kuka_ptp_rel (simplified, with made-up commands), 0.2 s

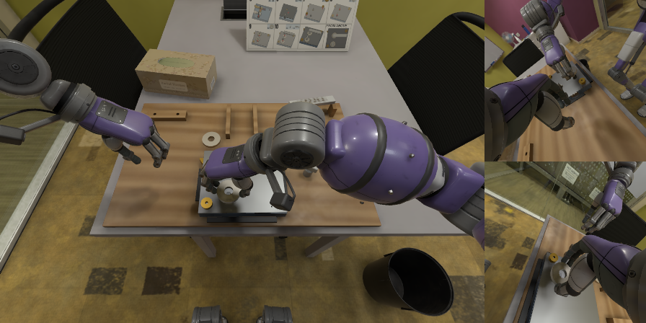R joints 76 35 -68 127 54 -68 6, 363 30 827, 0 0 -100, 26 97 0, 46, tips 15 15 124, 23 76 125, 7 76 125, -10 42 56. L joints 121 70 -107 114 117 -53 -61, 412 200 870, 0 0 -100, -1 100 0, 27, tips 15 -26 124, 24 -68 126, 6 -68 126, -10 -40 66. Torso joints 382. Base. Head 0 58. Camera 170 0 1246, 53 0 -85, 0 -100 0

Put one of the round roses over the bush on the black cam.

R: PTP_REL {A1 -0.26, A2 -0.27, A3 -0.16, A4 -0.92, A5 0.24, A6 0.42, A7 -0.49}
R: GRIP(30.9)
L: GRIP(27.9)
